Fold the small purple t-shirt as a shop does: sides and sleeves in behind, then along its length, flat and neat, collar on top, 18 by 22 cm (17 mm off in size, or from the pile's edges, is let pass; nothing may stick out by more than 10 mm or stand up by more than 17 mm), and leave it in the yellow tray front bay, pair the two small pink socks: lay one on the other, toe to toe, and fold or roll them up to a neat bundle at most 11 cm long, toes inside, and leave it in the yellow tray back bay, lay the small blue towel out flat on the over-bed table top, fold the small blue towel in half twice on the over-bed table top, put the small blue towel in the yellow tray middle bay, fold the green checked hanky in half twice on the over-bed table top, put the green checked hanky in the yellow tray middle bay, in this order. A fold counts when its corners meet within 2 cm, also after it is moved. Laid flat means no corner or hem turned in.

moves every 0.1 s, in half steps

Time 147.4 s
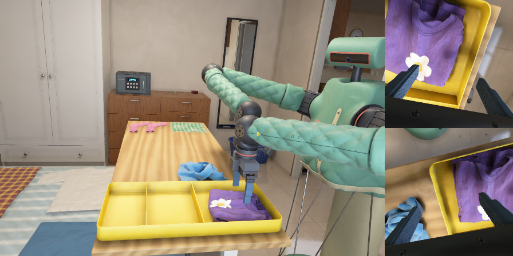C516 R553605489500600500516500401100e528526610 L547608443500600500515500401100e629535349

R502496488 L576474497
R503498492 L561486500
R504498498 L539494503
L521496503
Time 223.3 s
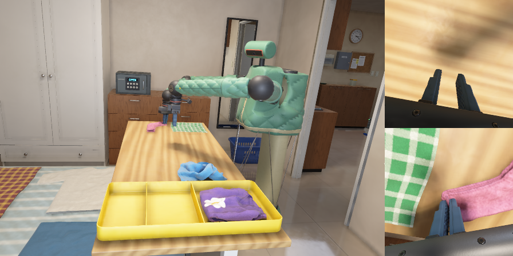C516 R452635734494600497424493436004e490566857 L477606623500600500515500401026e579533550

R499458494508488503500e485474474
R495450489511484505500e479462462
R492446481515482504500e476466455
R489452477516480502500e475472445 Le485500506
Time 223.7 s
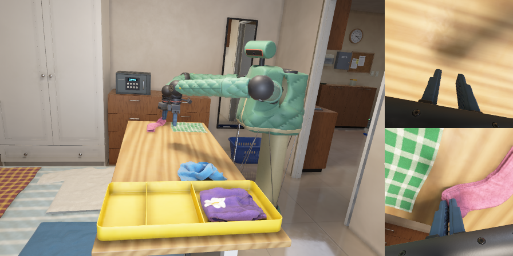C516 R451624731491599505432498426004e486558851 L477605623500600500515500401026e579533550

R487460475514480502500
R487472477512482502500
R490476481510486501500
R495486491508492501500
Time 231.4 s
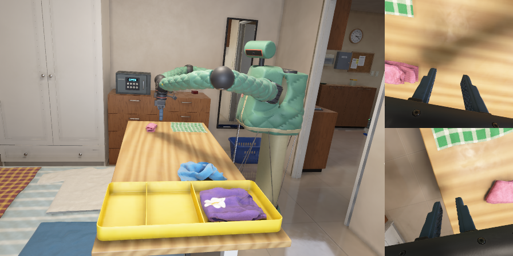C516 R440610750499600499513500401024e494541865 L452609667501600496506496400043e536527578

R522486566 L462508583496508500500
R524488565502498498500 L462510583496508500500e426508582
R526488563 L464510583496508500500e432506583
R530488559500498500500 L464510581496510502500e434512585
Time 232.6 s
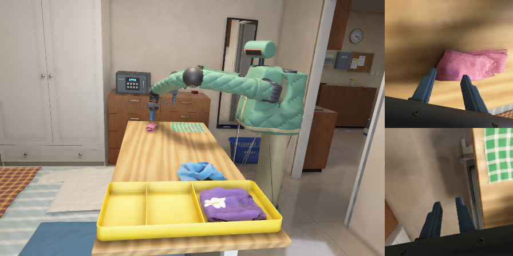C516 R466605784500600499515499401024e522542897 L431628717497598480482480404043e502534629

R539496507 L500546502
R526496501 L504532498
R514496500 L504514498
L502502500500502502500
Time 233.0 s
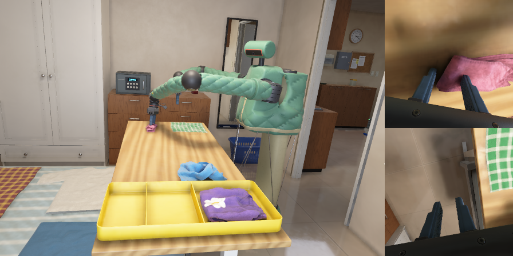C516 R472605785500600500515500401024e525542899 L431636718497598480482480404043e501538630

hold
L502498500500500500500
hold
hold
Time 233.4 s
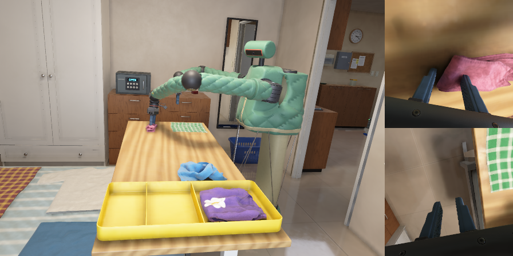C516 R472605785500600500515500401024e525543899 L431636718496598480482479404043e501538630

hold
R503496494
hold
R503496496
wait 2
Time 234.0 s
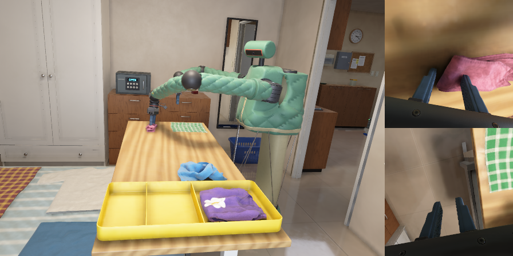C516 R472604784500600500515500401024e524542899 L431636718496598480482479404043e501538630

hold
L502500498500500500497
hold
L501500496
R502498498
L501500494
L501500492
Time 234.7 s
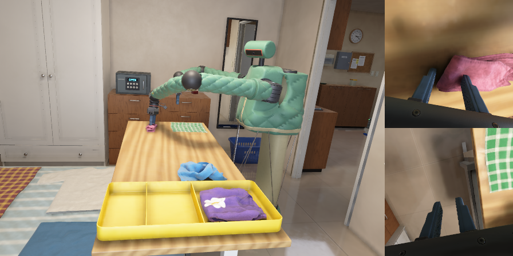C516 R472605784500600499515500401024e524542899 L431636717496598480482480404040e501538630

hold
L501500494500500502497
L501500492
L501500492498498500497
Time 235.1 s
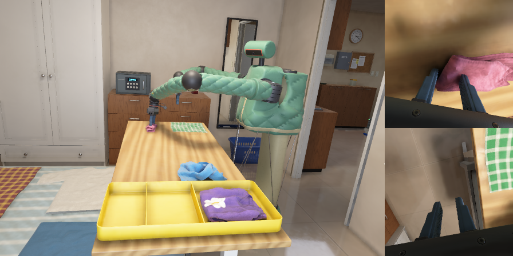C516 R472605784500600500515500401024e524542899 L431636716496598480482480404035e502538629

hold
L501498494500500500497
hold
L501498494500500500497
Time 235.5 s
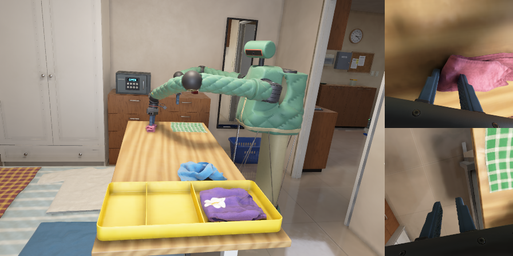C516 R472605784500600500515500401024e524542899 L430636716496598480482480404029e502539629

L501498496
L501498496500500500497
L501498496
L501498496500500502497
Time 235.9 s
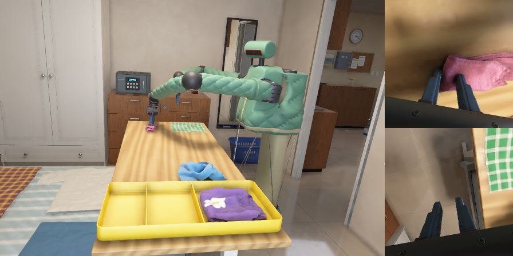C516 R472605784500600500515500401024e524542899 L430636715496598480482479404024e502539628

L501498496
L503498496500500500497
L503498496
L501498496500500500497
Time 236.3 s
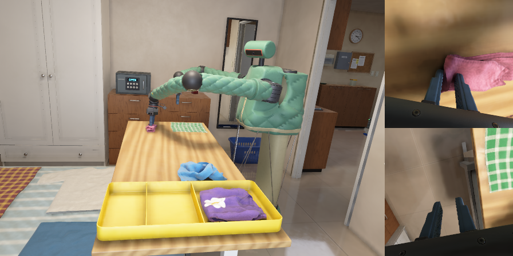C516 R472605784500600500515500401024e524542899 L430636714496598480482479404019e502538628

L501498496
L501500496500500500497
hold
L502500498502500500497
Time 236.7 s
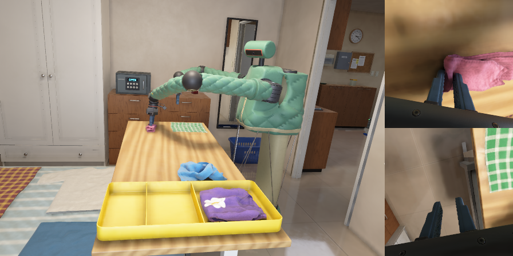C516 R472605784500600500515500401024e524542899 L430636714496598479482479404015e502538628

hold
L504500500500500500497
hold
L504500500500502500497
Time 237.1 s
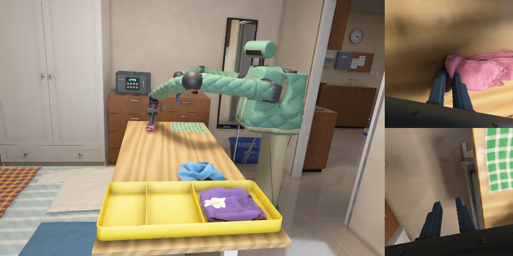C516 R472605784500600500515500401024e524542899 L430636714496598479482479404012e502539628

hold
L502500500500500500497
hold
L504500500
hold
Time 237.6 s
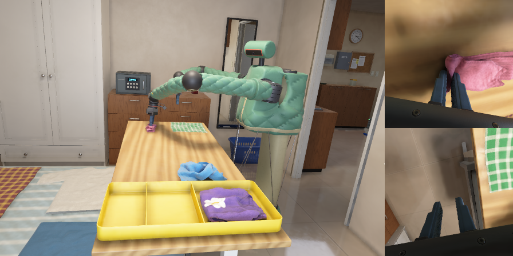C516 R472605784500600500515500401024e524542899 L430636714496598479482479404010e502538628

L504500500502500500497
hold
L502494498
L502486498500500502500
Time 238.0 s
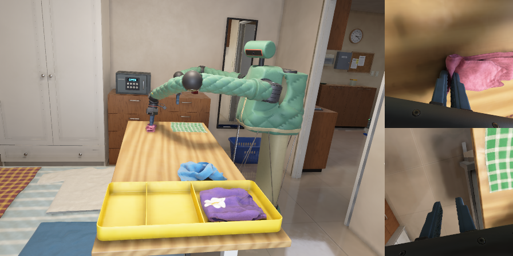C516 R472605784500600500515500401024e524542899 L430635714496598480482479404007e502538627

L503472496502496504500
L503458492502494504500e503488496
L501444480505492507500e510478483
L504436471507488511500e518472467
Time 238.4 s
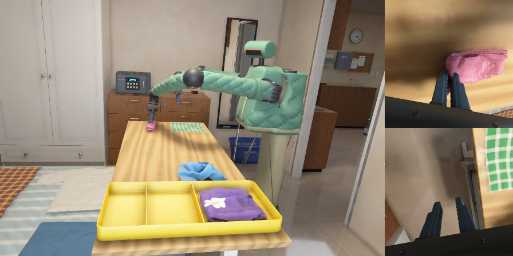C516 R472605784500600499515499401024e524542899 L430627712493598481487481403007e504533623

L506436465510484515500
L503440461508484515500
L502440455508484513500
L502440455509486509500e525482461
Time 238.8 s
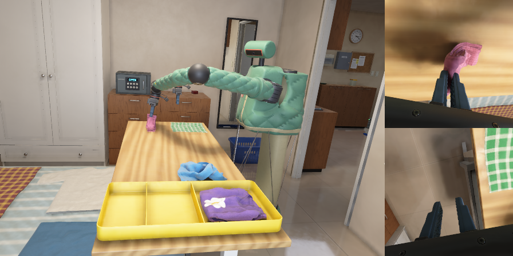C516 R472604784500600500515500401024e524542899 L430614704485598486500486401007e511527612

L500442456509490507500
L498438456507490507500
L500444454507490505500
L498446450508492503500
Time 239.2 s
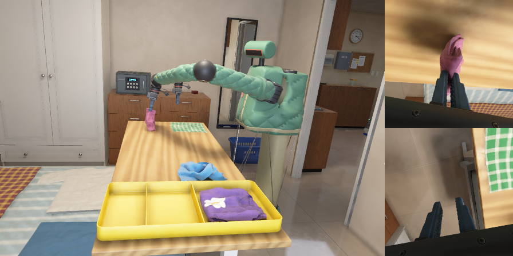C516 R472605784500600499515499401024e524543899 L430602694481598491508492401007e518522602

L495452442506492501500e522496469
L492460438506494501500e523496471
L490464437504494501500e521498473
L488466433504496501500
